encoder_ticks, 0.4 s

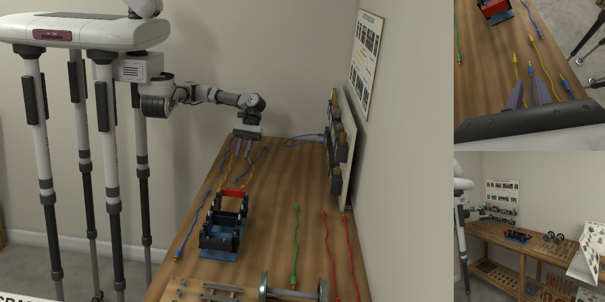R joints -90 84 90 124 58 79 69, 564 46 93, -13 -62 -77, -98 19 0, 25. Torso joints 683. Base. Camera 740 -1475 717, -14 92 -37, 98 17 4
1024,3002,3069,3464,2710,2944,2838,25,683,0,0,2048

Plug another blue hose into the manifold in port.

1025,2982,3102,3469,2737,2939,2860,25,683,0,0,2048
